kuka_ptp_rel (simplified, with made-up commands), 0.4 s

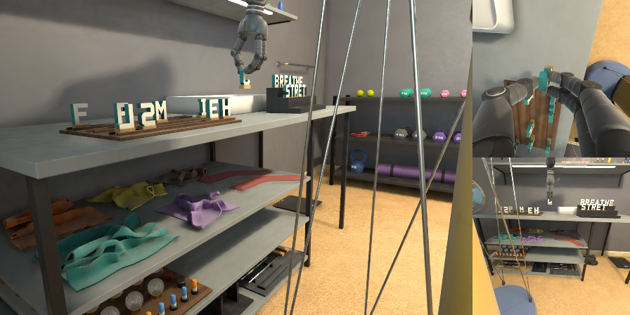R joints 92 50 -118 123 -63 -22 -27, 611 -265 980, 15 1 -99, -98 -10 -15, 12, tips 0 -32 177, 15 2 173, -15 2 173. Torso joints 911. Base. Camera -118 645 906, 64 -74 -21, -76 -65 -2

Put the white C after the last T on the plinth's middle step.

PTP_REL {A1 1.25, A2 11.77, A3 -0.98, A4 -3.81, A5 3.30, A6 2.79, A7 -16.61}
GRIP(0.0)
SET_torso({t1 3.2})
